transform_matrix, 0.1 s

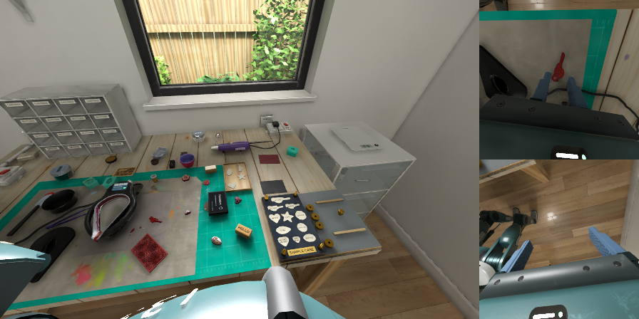R 267 -460 214, -2 0 -100, 31 -95 -1, 110. L 144 754 51, -1 -1 -100, -9 100 -1, 33. Base. Head 11 40. Camera 113 17 549, 75 15 -64, 19 -98 0
right matrix: 0.951 0.309 -0.020 0.267 0.309 -0.951 0.000 -0.460 -0.019 -0.006 -1.000 0.214; gripper: 0.110
left matrix: -0.995 -0.094 -0.014 0.144 -0.094 0.995 -0.012 0.754 0.015 -0.011 -1.000 0.051; gripper: 0.033
base: 0.000 0.000 0.000
head: 0.195 0.697

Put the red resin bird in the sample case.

right matrix: 0.951 0.309 -0.020 0.267 0.309 -0.951 -0.001 -0.460 -0.019 -0.006 -1.000 0.214
left matrix: -0.995 -0.103 -0.014 0.145 -0.103 0.995 -0.013 0.754 0.015 -0.011 -1.000 0.048
